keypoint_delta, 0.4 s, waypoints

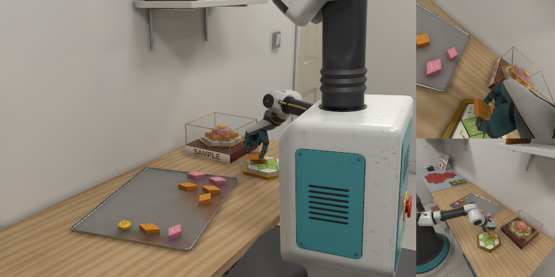R 158 541 1449, -1 100 -1, -81 0 58, 16, tips 15 26 125, 15 69 125, 7 44 66, -10 41 60, -22 40 54. Base. Camera 610, -1 32 95, 100 2 0

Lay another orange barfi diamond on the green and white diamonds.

R507504506488501509511501493t501506499i501494499m500500500r500500500l500500500 B500499500
